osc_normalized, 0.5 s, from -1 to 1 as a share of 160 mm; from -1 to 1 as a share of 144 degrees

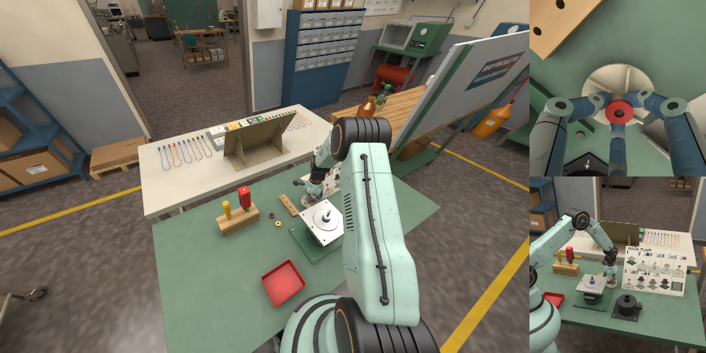R 502 -216 36, 0 -1 -100, 54 -84 1, 15, tips 0 -16 145, 14 8 145, -13 8 145. Base. Camera 46 185 790, 66 -22 -72, -31 -95 0

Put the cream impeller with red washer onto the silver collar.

[-0.042, 0.006, 0.801, 0.000, 0.000, 0.000, 0.99, 0.000, 0.000, 0.000, 0.000, 0.000, 0.000, 0.000, 0.000, 0.000, 0.000, 0.000, 0.000]
